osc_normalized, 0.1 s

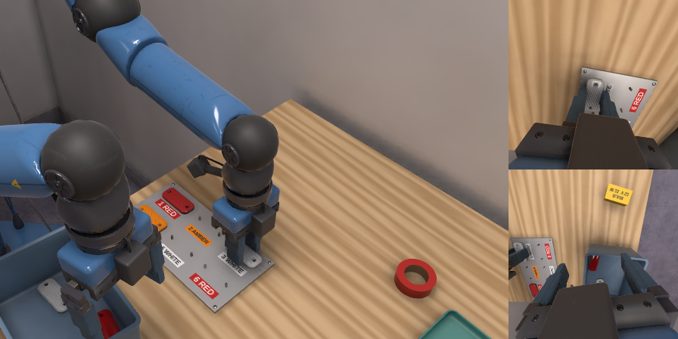R 624 -132 148, 7 1 -100, 0 -100 -1, 94. L 643 100 23, 0 0 -100, -18 -98 0, 27. Camera 945 -380 743, -38 62 -69, 83 56 5

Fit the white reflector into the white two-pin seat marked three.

[0.000, 0.000, 0.000, 0.000, 0.000, 0.000, -1.00, -0.002, 0.001, -0.014, 0.000, 0.000, 0.000, 0.63]
